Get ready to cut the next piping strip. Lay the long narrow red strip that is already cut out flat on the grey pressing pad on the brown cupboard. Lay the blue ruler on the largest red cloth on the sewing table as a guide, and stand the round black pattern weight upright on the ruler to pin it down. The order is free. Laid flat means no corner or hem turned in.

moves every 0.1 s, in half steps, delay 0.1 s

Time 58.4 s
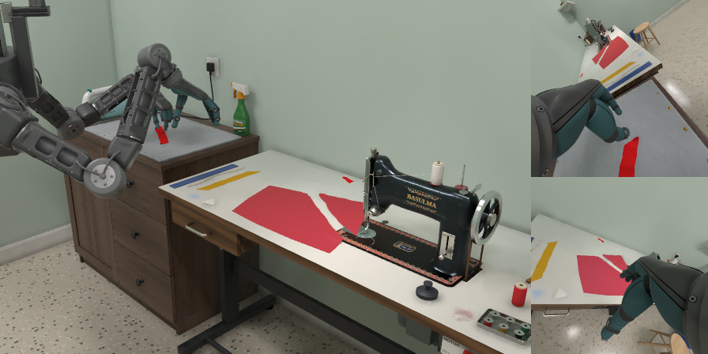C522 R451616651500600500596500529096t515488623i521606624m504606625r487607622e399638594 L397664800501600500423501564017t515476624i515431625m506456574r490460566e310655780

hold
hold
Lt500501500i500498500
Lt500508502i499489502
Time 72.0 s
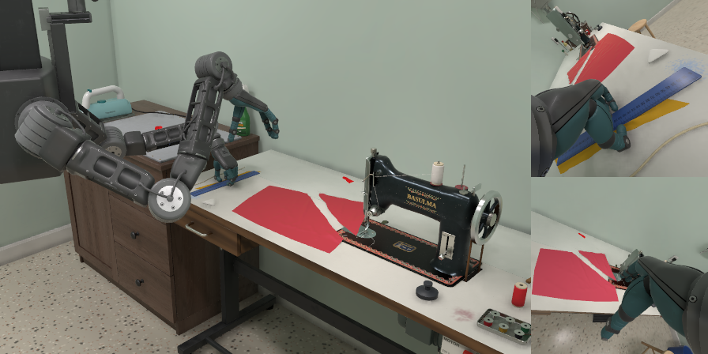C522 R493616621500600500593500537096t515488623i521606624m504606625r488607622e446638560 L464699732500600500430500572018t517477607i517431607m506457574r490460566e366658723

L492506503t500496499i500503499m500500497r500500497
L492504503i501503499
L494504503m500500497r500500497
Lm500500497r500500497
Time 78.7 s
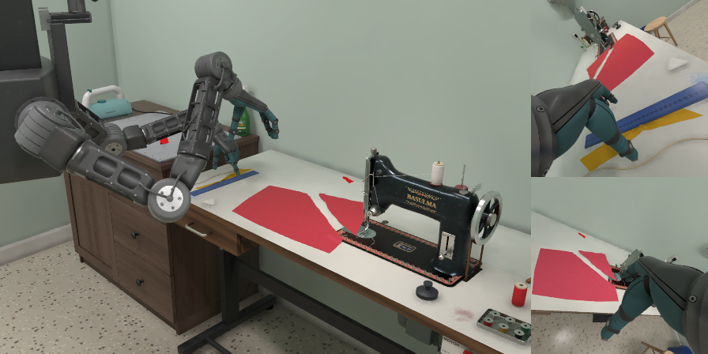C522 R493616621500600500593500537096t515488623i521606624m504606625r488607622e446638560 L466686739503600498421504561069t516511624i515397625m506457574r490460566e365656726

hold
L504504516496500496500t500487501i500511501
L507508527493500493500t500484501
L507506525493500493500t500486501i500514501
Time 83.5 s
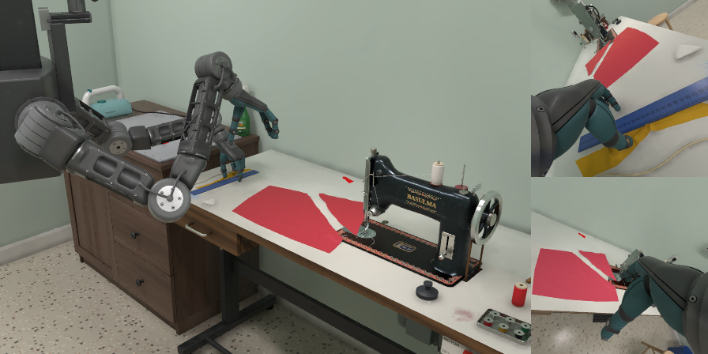C522 R493616621500600500593500537096t515488623i521606624m504606625r488607622e446638560 L471694740504600498421504561037t515490624i515420625m506457574r490460566e370654725

Lt500496500
Lt500497500
hold
L500498498t500498500
L500482498500502500500
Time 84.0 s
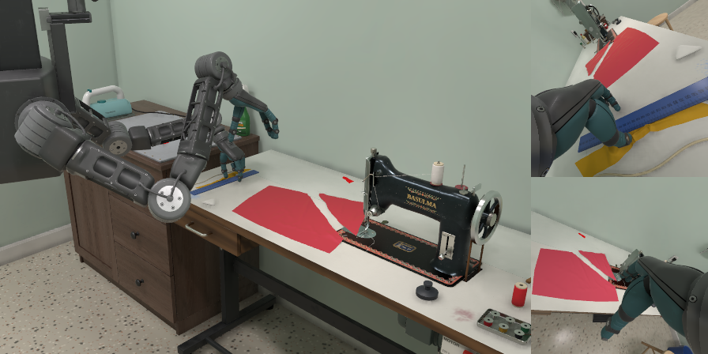C522 R493616621500600500593500537096t515488623i521606624m504606625r488607622e446638560 L471694740504600498421504561033t515486624i515420625m506457574r490460566e370654725

L498464498
L491454491500504500500t500501500
L475460479500506502500
L453476457500508502500
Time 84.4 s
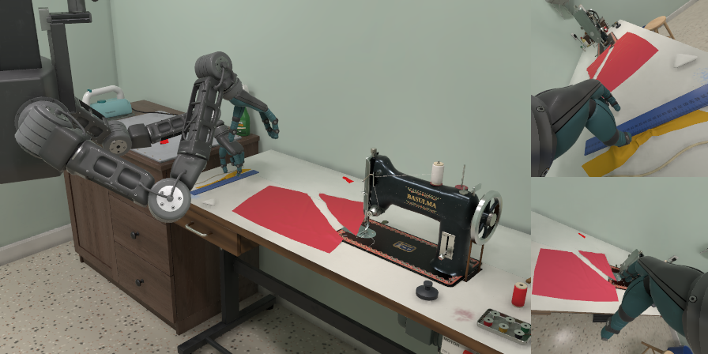C522 R493616621500600500593500537096t515488623i521606624m504606625r488607622e446638560 L470687738504600498422504563032t515485624i515420625m506457574r490460566e370653725

L433490439500508502500e440546485
L421498429500508502500
L419498427500508502500
L421498429500508502500
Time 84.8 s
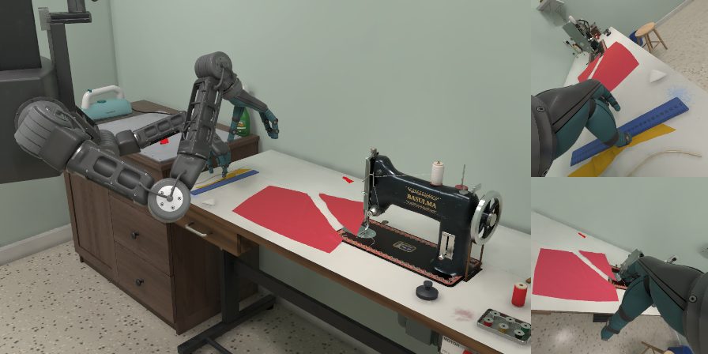C522 R493616621500600500593500537096t515488623i521606624m504606625r488607622e446638560 L457685727502600499426503567032t515486624i515420625m506457574r490460566e359661724

L424496432500508504500
L435498441500506504500
L450498453500506502500
L473500473
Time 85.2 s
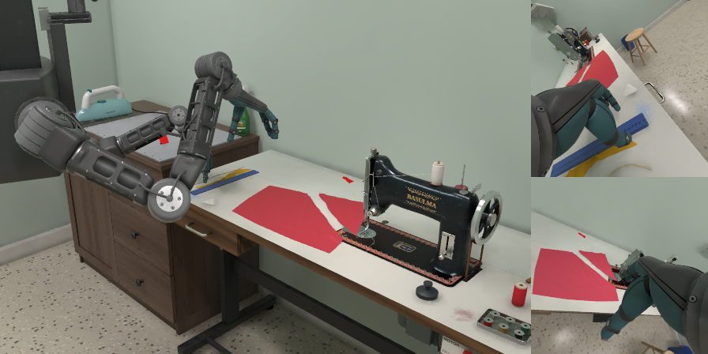C522 R493616621500600500593500537096t515488623i521606624m504606625r488607622e446638560 L442684714501600500429501570032t515486624i515420625m506457574r490460566e346667721

hold
L500500500
hold
hold
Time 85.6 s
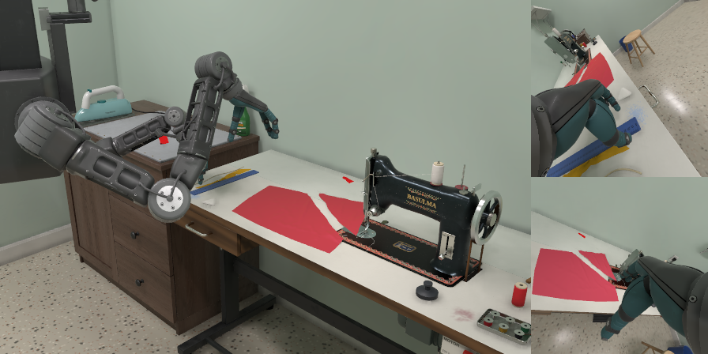C522 R493616621500600500593500537096t515488623i521606624m504606625r488607622e446638560 L440684712501600500430501571032t515486624i515420625m506457574r490460566e342668720

Lt500501500i500498500
Lt499507501i499492501
Lt499516501i499483501
Lt500522499i500479499
Lt501519498i501483498
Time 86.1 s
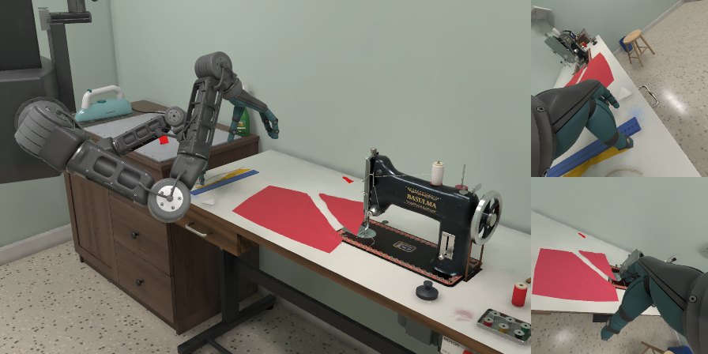C522 R493616621500600500593500537096t515488623i521606624m504606625r488607622e445638560 L440684712501600500430501571050t514497625i514407626m506457574r490460566e343668720

hold
Lt500505499
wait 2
L500520500500500502500t500489501i500512501
L500538500
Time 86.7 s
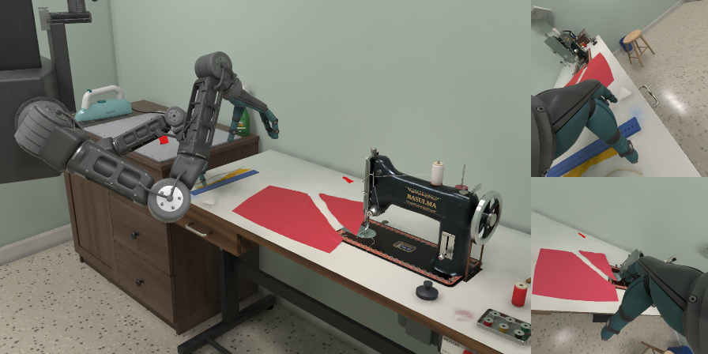C522 R493616621500600500593500537096t515488623i521606624m504606625r488607622e445638560 L440684712501600500430501571071t515512623i515396624m506457574r490460566e343668720

L498534500500498502500t500487501i500512499
L498514500t500490496i499511489
Lt500489490i500513482
Lt501487483i501510485
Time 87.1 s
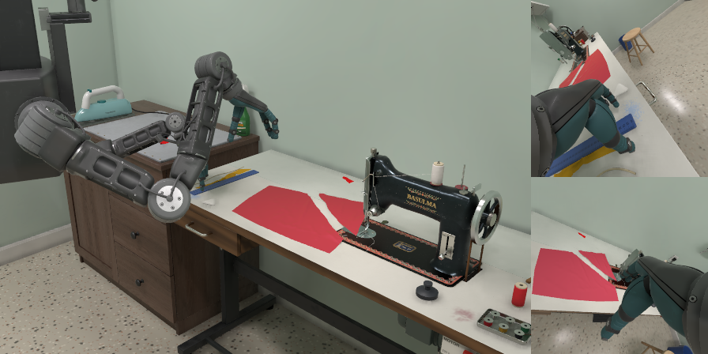C522 R493616621500600500593500537096t515488623i521606624m504606625r488607622e446638560 L440690712499600500429500571047t515497624i515413623m506457574r490460566e341669719

Li501502493
Lt500496492i500501498
Lt499499500i500501499
Lt500496501i501506498m500500497r500500498
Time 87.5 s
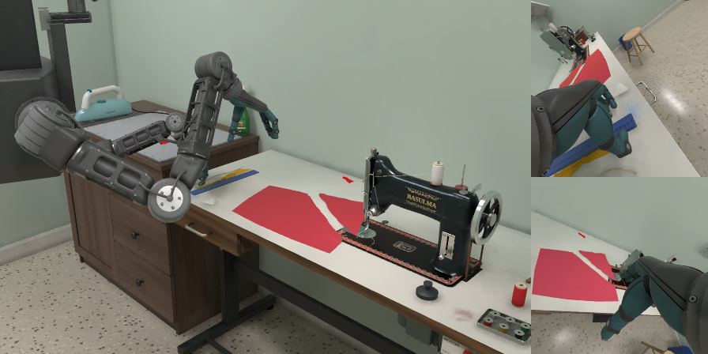C522 R493616621500600500593500537096t515488623i521606624m504606625r488607622e446638560 L440690712499600500429500571030t516484608i516422608m506457574r490460566e341669719

Lt500499499i500500499m499500500r500499500
L500510500i500499500m500500501r500500501e499504492
L500528500500502498500r500500501e495508489
L500538500
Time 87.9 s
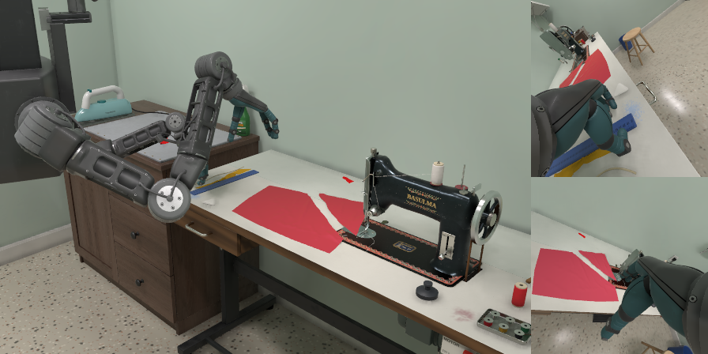C522 R493616621500600500593500537096t515488623i521606624m504606625r488607622e445638560 L440690712500600500429500571028t516483607i516424607m506457574r490459566e341669719

L500536500
L500528500
L500524500
L500516498
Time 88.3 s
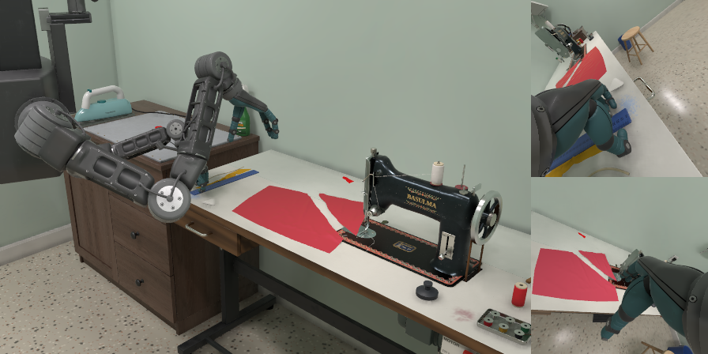C522 R493616621500600500593500537096t515488623i521606624m504606625r488607622e446638560 L440697712500600500430500571029t516483607i516423607m506457575r490460566e340670718

L500508500
hold
hold
Lt500494500i500505501
hold
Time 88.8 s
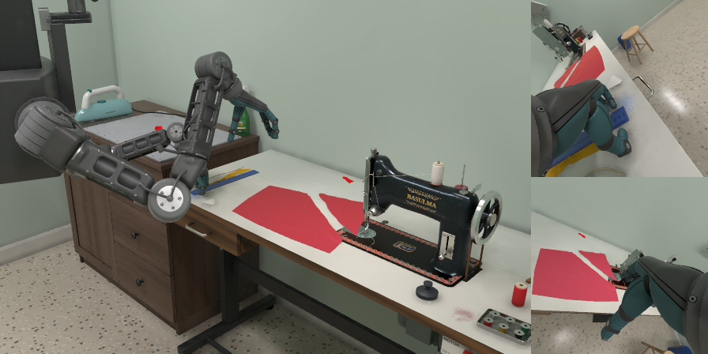C522 R493616621500600500593500537096t515488623i521606624m504606625r488607622e446638560 L440699712500600500430500571028t516483607i516423607m506457575r490460566e339671717

hold
Li501505500
Li501505500
Lt501501500i501505500
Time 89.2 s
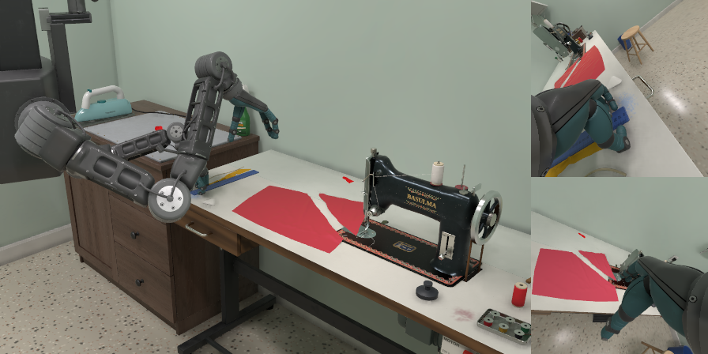C522 R493616621500600500593500537096t515488623i521606624m504606625r488607622e446638560 L440699712500600500430501571020t516477607i517429608m506457575r490460566e339671717

Lt500504500i500505500
Lt500500499i500501500
Lt500496499i500501499m500500498r500500498
Li500501499m500500497r500500497
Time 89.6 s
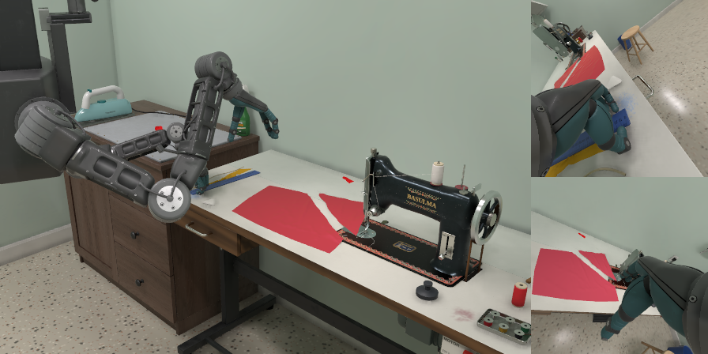C522 R493616621500600500593500537096t515488623i521606624m504606625r488607622e446638560 L440699712500600500430500571019t516480607i517434608m506457575r490460566e339671717

Lt500496499i500504499m500500497r500500497
Lm500500497r500500497
L500498498m500500497r500500497
L500492498m500500497r500500497
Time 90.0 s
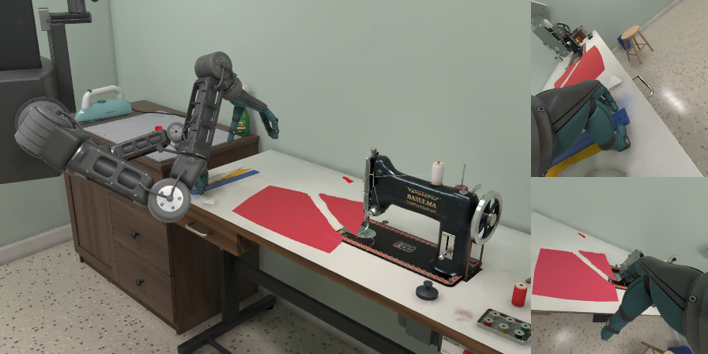C522 R493616621500600500593500537096t515488623i521606624m504606625r488607622e446638560 L440699712500600500430500571017t517477607i517432608m506457571r490460563e339671717

L500486500
L500480502i501505498m500500497r500499497
L500480502
L500480500
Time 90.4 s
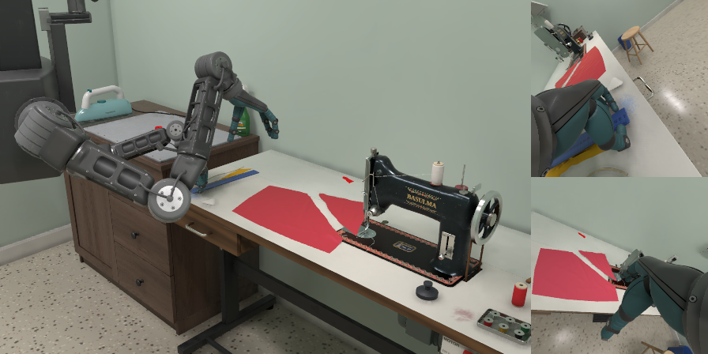C522 R493616621500600500593500537096t515488623i521606624m504606625r488607622e446638560 L440697712500600500430500571017t517476607i517432608m506456568r490459559e340670718

L500484498m500499498r500499499
hold
hold
hold
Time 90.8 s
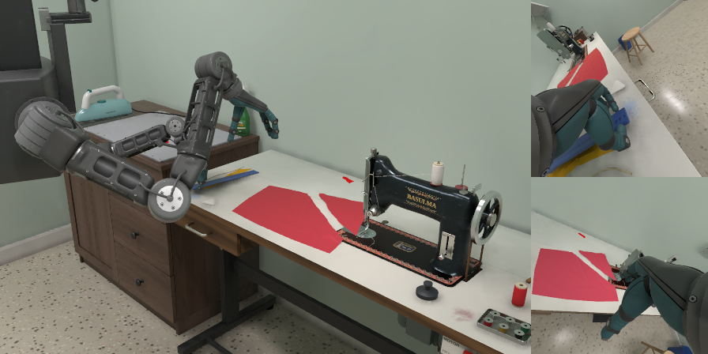C522 R493616621500600500593500537096t515488623i521606624m504606625r488607622e446638560 L440694712500600500430500571018t517476607i517432608m506456565r490458557e340670718

L515500494
L531500486
L542500483
L545502487
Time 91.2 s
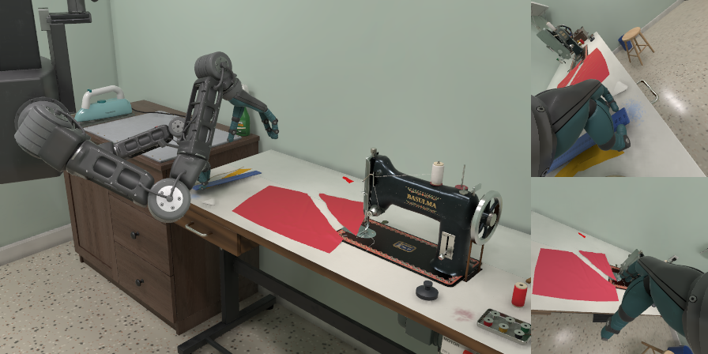C522 R493616621500600500593500537096t515488623i521606624m504606625r488607622e446638560 L443694710500600500430500571018t517476607i517432608m506455565r490458557e343670718

L545504493
L546504499
L548504500502500500500
L547504503
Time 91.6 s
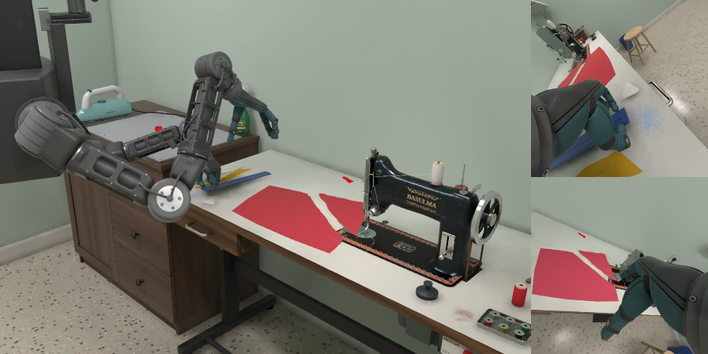C522 R493616621500600500593500537096t515488623i521606624m504606625r488607622e446638560 L453694709500600500430500571018t517476607i517432608m506455565r490458557e351668717

L536508500
L522514501
L510518501
L502518500t499499499i500504498
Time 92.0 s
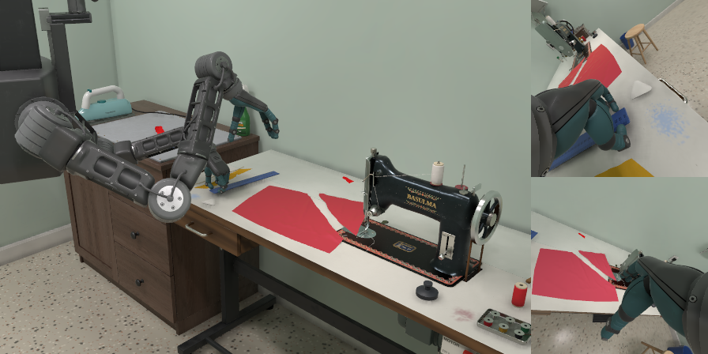C522 R493616621500600500593500537096t515488623i521606624m504606625r488607622e446638560 L459696709500600500430500571018t517476607i517432608m506455565r490458557e358666716

L500512500t500499500i500501500
Lt500501500i500499500
Lt500504500i500496500
Lt499506501i499494500
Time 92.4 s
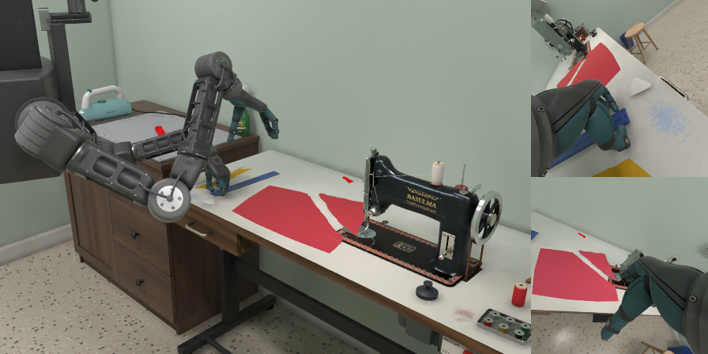C522 R493616621500600500593500537096t515488623i521606624m504606625r488607622e446638560 L459699709500600500430500571018t517477607i517431608m506455565r490458557e358666716

Lt499505500i499492500m500501504r500501504
Li499495499m500500506r500501505
Lt500501499m500501507r500502506
Lm500500505r500501505
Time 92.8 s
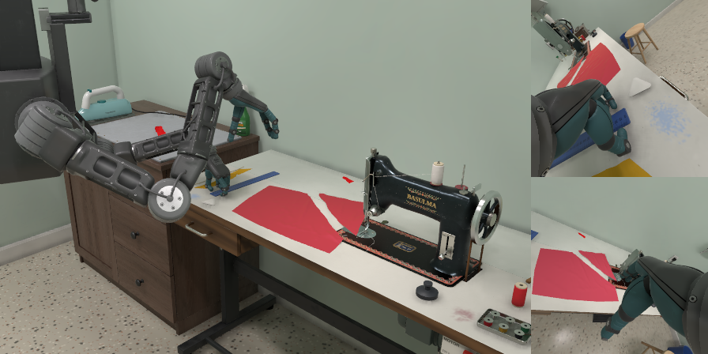C522 R493616621500600500593500537096t515488623i521606624m504606625r488607622e446638560 L459698709500600500430500571028t516482607i516424608m506456569r490459561e358666716

Lm500500503
Lm500500502r500500502
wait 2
L502480502
L507460505
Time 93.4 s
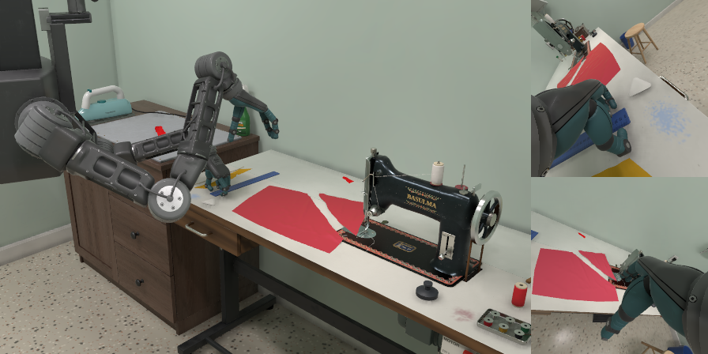C522 R493616621500600500593500537096t515488623i521606624m504606625r488607622e446638560 L459698709500600500430500571028t516483606i516423607m506457574r490460566e358666716

L524454519
L543466537500502500500
L559480554
L567488561
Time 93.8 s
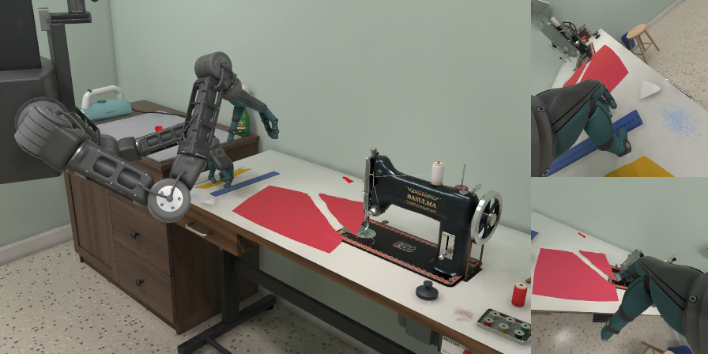C522 R493616621500600500593500537096t515488623i521606624m504606625r488607622e446638560 L463691713500600500430500572028t516483606i516423607m506457574r490460566e363663718

L572494564
L570494562500502500500
L561496555
L547496543
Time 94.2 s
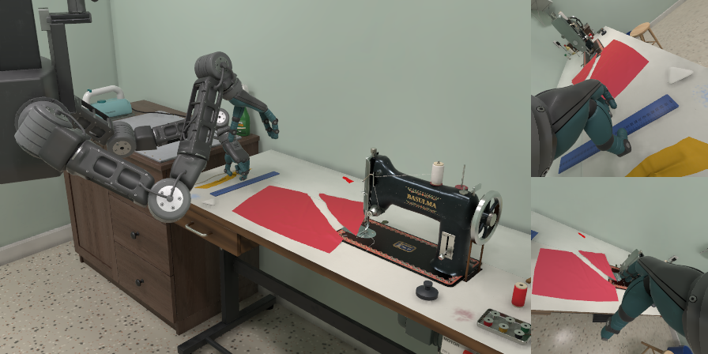C522 R493616621500600500593500537096t515488623i521606624m504606625r488607622e446638560 L477689725500600500431500572028t516483606i516423607m506457574r490460566e378651721

L525500525502500500500
L509500509
hold
hold
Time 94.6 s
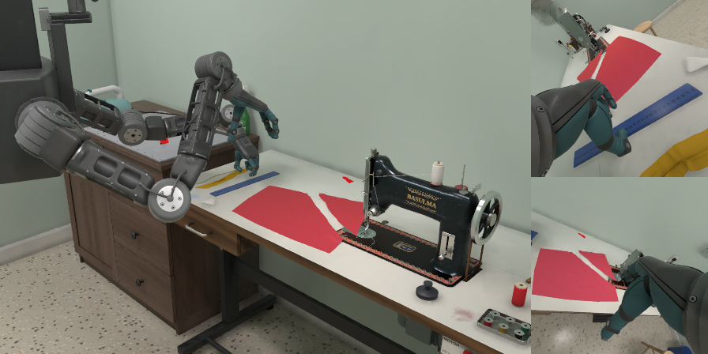C522 R493616621500600500593500537096t515488623i521606624m504606625r488607622e446638560 L484689731500600500431500573028t516483606i516423607m506457574r490460566e386642721

hold
L496520502
L491540505
L490548503500502502500
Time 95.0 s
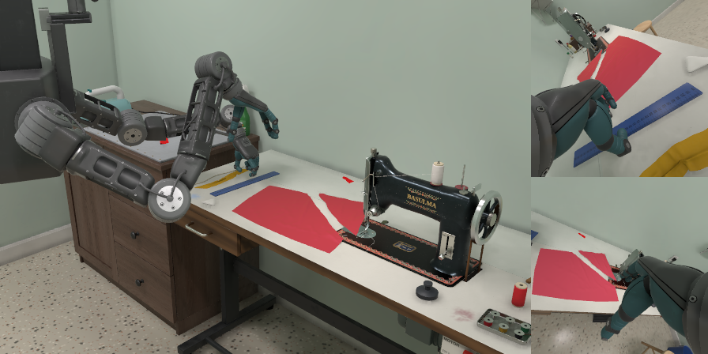C522 R493616621500600500593500537096t515488623i521606624m504606625r488607622e446638560 L484690731500600500431500573028t516483606i516423607m506457574r490460566e386642721

L494536503500502500500
L500526502
L500522502
L498514500
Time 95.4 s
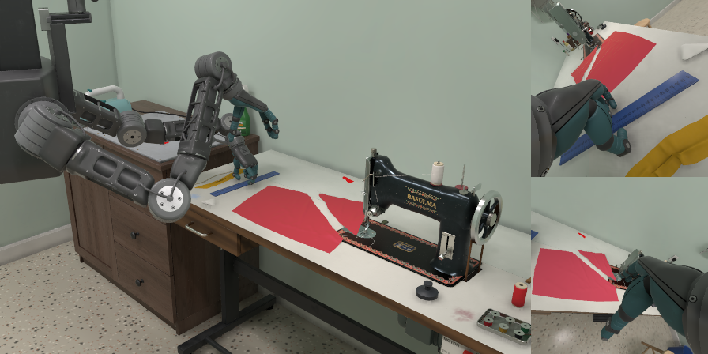C522 R493616621500600500593500537096t515488623i521606624m504606625r488607622e446638560 L482698732500600500432500573028t516483606i516423607m506457574r490460566e385643720

hold
L498504500i500500501
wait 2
Lt500495500i500505501
hold
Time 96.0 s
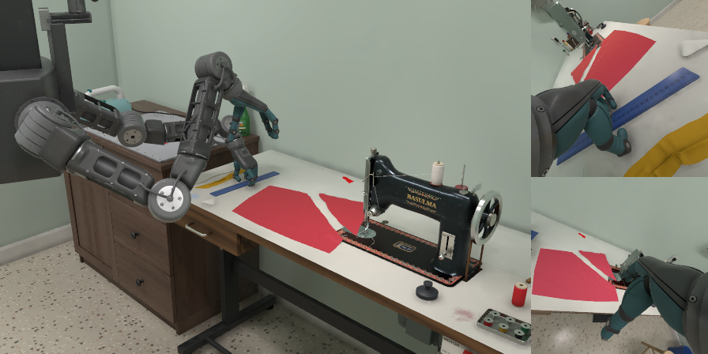C522 R493616621500600500593500537096t515488623i521606624m504606625r488607622e446638560 L482699732500600500432500573027t516482606i516424607m506457574r490460566e386643720

hold
Lt501498500i501505501
hold
Lt500501500i500505500
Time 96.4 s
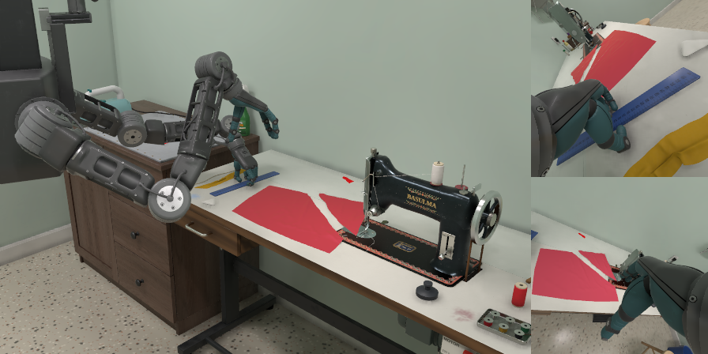C522 R493616621500600500593500537096t515488623i521606624m504606625r488607622e446638560 L483699732500600500432500573019t517477606i517430607m506457574r490460566e386643720

Lt499504500i500505500
Lt500501500i499500500
Lt500496499i500501500m500500499r500500499
Li500501499m500500497r500500497
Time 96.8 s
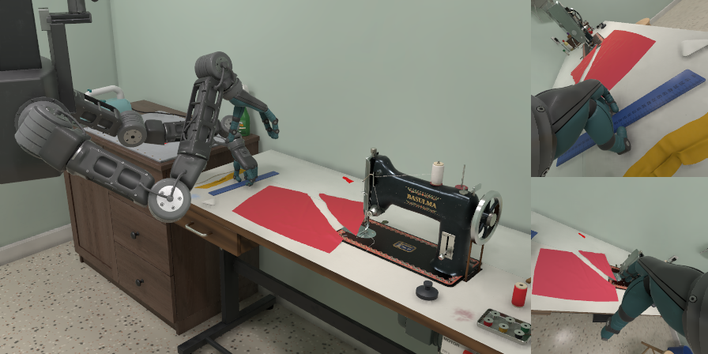C522 R493616621500600500593500537096t515488623i521606624m504606625r488607622e446638560 L482699732500600500432500573019t516479606i517434607m506457574r490460566e386643720

Li500502499
Li500504499m500500497r500500497
L500500498m500500497r500500497
L498494498m500500497
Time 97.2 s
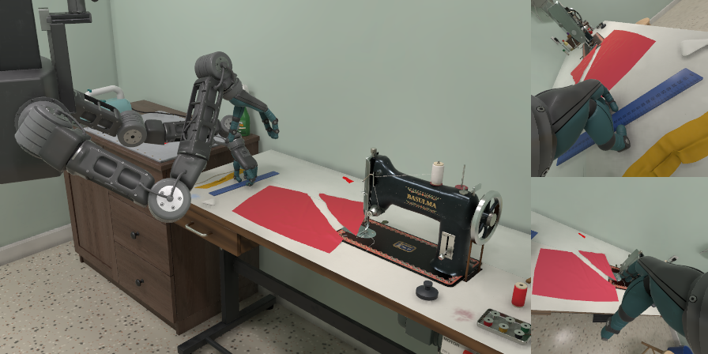C522 R493616621500600500593500537096t515488623i521606624m504606625r488607622e446638560 L482699732500600500432500573018t517477607i517432607m506456571r490460562e386643720

L500488498m500500497r500500497
L500484500
L502478500i501505498m500500497r500499498
L500474500
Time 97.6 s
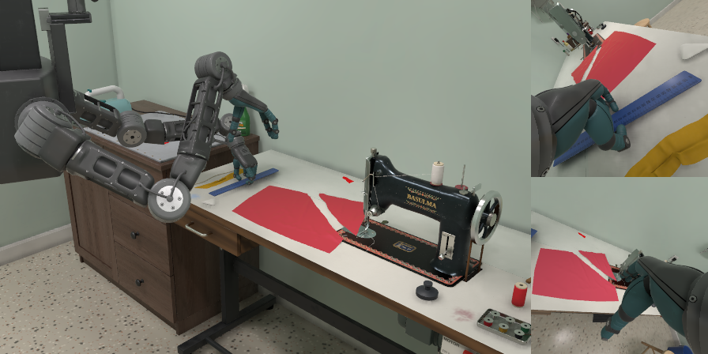C522 R493616621500600500593500537096t515488623i521606624m504606625r488607622e446638560 L482697731500600500432500573018t517477607i517432608m507456567r490460559e385643720

L500464500
L500450500m500499499r500499499
L502440502
L500442500
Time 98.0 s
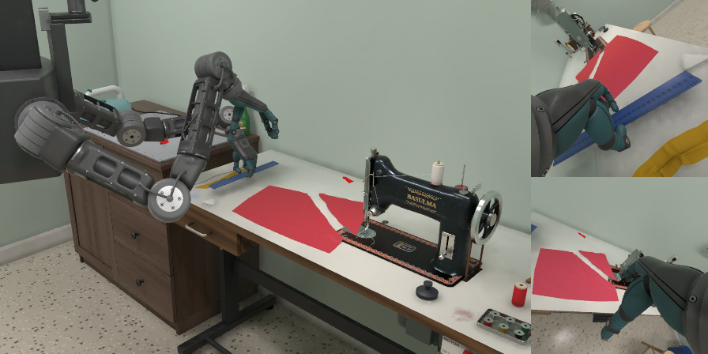C522 R493616621500600500593500537096t515488623i521606624m504606625r488607622e446638560 L482688731500600500432500573018t517477607i517432608m507456565r490458558e385643721

L500456500
hold
L500494500
hold
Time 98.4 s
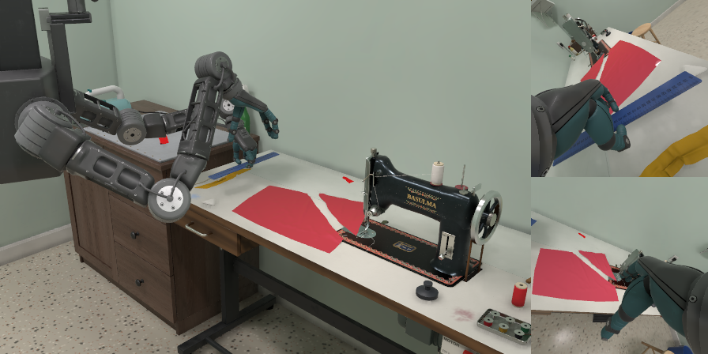C522 R493616621500600500593500537096t515488623i521606624m504606625r488607622e446638560 L482681731500600500432500573018t517477607i517432608m507456565r490458557e385642723

hold
B502497501
B506488503
B511474505
B517459508
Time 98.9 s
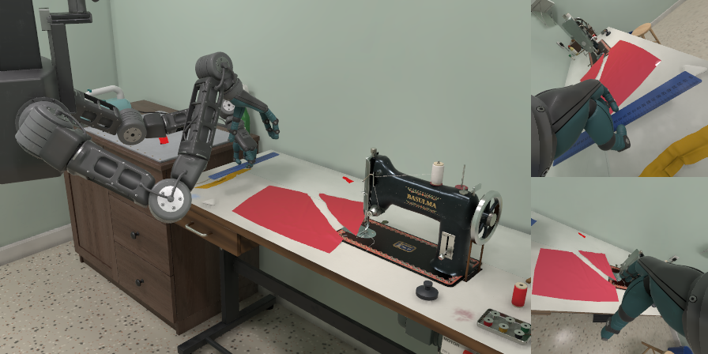C522 R494617621500600500593500537096t515488623i521606624m504606625r488607622e447638560 L483681731500600500432500573018t517477607i517432608m507456565r490458557e386642722

B522449510
B524442511
B524441511
B523443511
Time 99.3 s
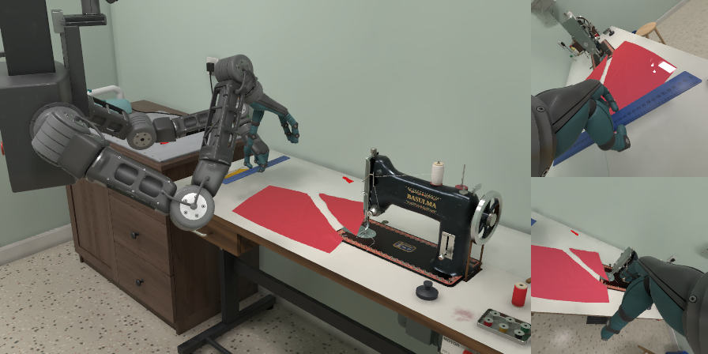C522 R508616610500600500592500539096t515488623i521606624m504606625r488607622e463638548 L495681720500600500430500571018t517477607i517432608m507456565r490458557e397642708

B520450510
B515460508
B510474505
B504488502
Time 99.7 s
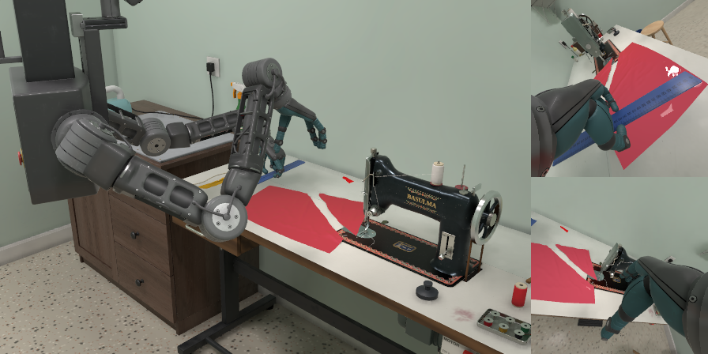C522 R524616598500600500591500542096t515488623i521606624m504606625r488607622e480638535 L508681707500600500428500569018t517477607i517432608m507456565r490458557e410642694

hold
hold
hold
hold
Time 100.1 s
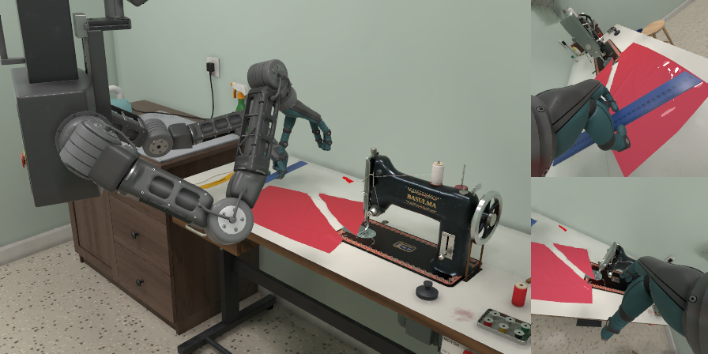C522 R526617597500600500591500542096t515488623i521606624m504606625r488607622e482638533 L508681706500600500428500569018t517477607i517432608m507456565r490458557e412642691

hold
hold
hold
hold
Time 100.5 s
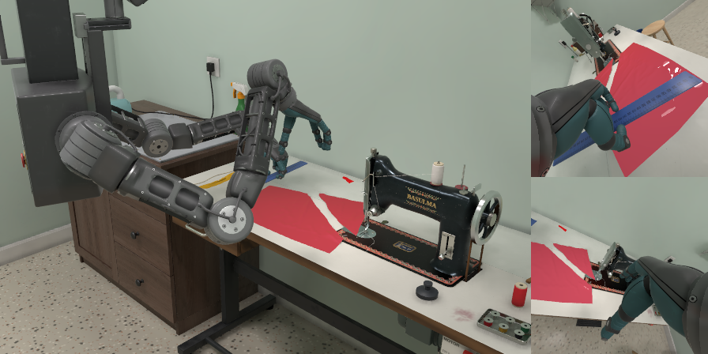C522 R526616597500600500591500542096t515488623i521606624m504606625r488607622e482638533 L509681706500600500428500569018t517477607i517432608m507456565r490458557e412642692

hold
L508502481500486500500
L518504462500474500500
L522506445500464500500
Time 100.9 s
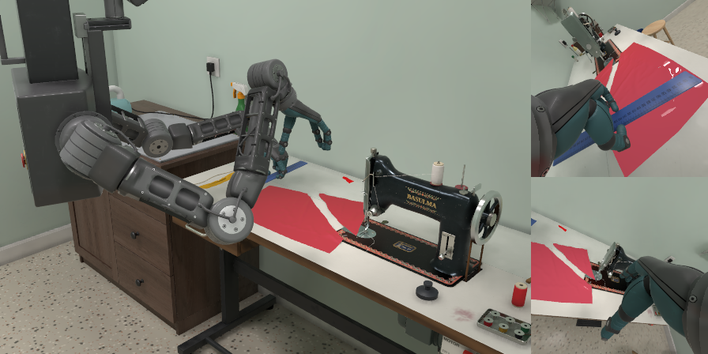C522 R526616597500600500591500542096t515488623i521606624m504606625r488607622e482638533 L509681705500600500426500567018t517477607i517432608m507456565r490458557e412642691

L524502443500462500500e484532480
L526502445500462498500e482526488
L526502447500462498500e485518496
L524506447500462500500e489514495
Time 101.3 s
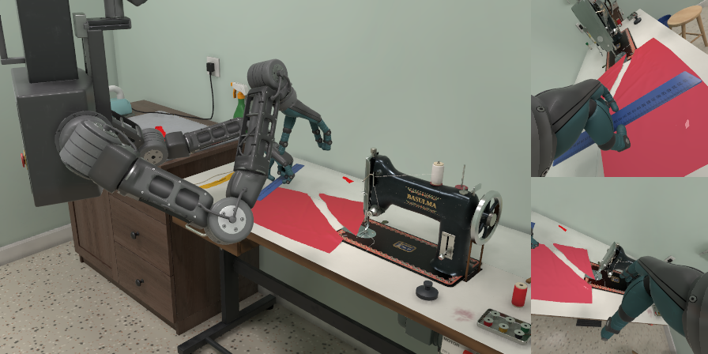C522 R526616597500600500591500542096t515488623i521606624m504606625r488607622e482638533 L514682694500600500411500546018t517477607i517432608m507456565r490458557e409649687

L524504445500462500500e495508495
L524504443500462498500e499504494
L524504443500462498500e505502493
L524504445500462500500e511498489
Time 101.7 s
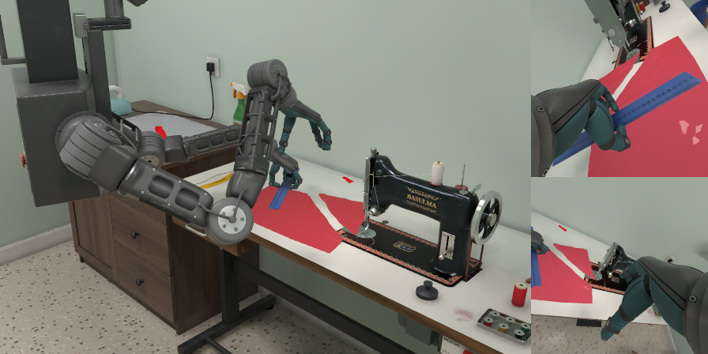C522 R526616597500600500591500542096t515488623i521606624m504606625r488607622e482638533 L519683684500600500402500522018t517477607i517432608m507456565r490458557e407651686

L526504445498462500500e519500476
L526502445500460498500
L524504445500460500500
L522506449500462500500
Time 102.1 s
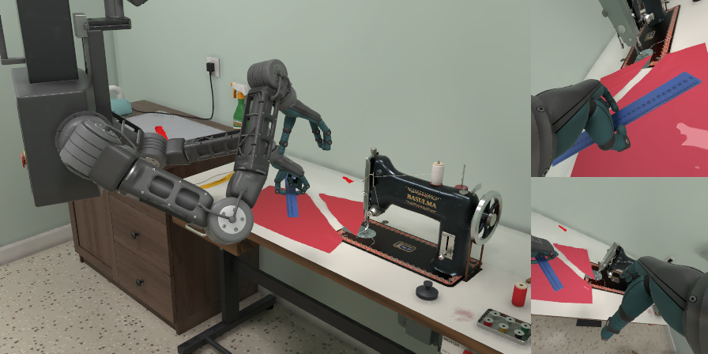C522 R526616597500600500591500542096t515488623i521606624m504606625r488607622e482638533 L524684673500600500400500495018t517477607i517432608m507456565r490458557e411651682

L521512453500464500500
L516530466500474498500
L509548477500486500500
L503556490
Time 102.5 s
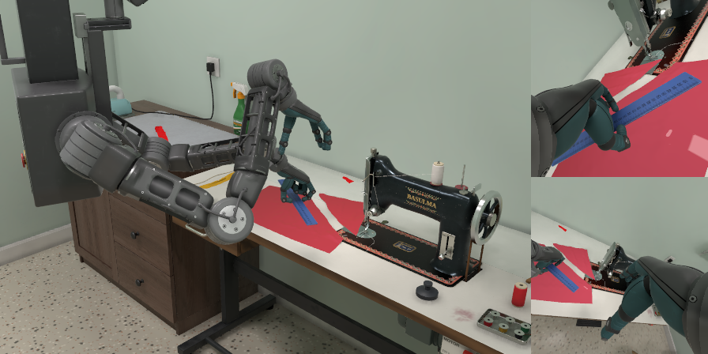C522 R526616597500600500591500542096t515488623i521606624m504606625r488607622e482638533 L528687663500600500404500472018t517477607i517432608m507456565r490458557e415652672

L502548496
L500536500
L500526500t499499499i501504498
L500514500t499500500i500501500
